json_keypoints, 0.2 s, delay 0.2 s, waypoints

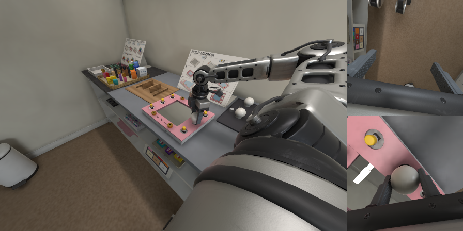R 310 -457 63, 0 1 -100, -85 53 1, 50. L 293 199 396, 0 0 -100, 0 100 0, 110. Base. Head -48 39. Camera 98 -63 433, 52 -57 -63, -74 -68 0
{"right": {"points": [310.1, -458.2, 183.4, 339.5, -476.0, 63.2, 279.9, -438.8, 63.6]}, "left": {"points": [292.7, 198.7, 515.8, 292.7, 263.6, 395.7, 292.6, 133.6, 395.8]}, "base": [0.0, 0.0, 0.000], "head": [-0.830, 0.688]}

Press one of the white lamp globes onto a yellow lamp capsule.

{"right": {"points": [310.5, -456.2, 178.9, 335.2, -472.3, 58.7, 284.4, -439.9, 59.0]}, "left": {"points": [291.6, 198.8, 516.5, 291.6, 263.7, 396.5, 291.6, 133.7, 396.6]}}
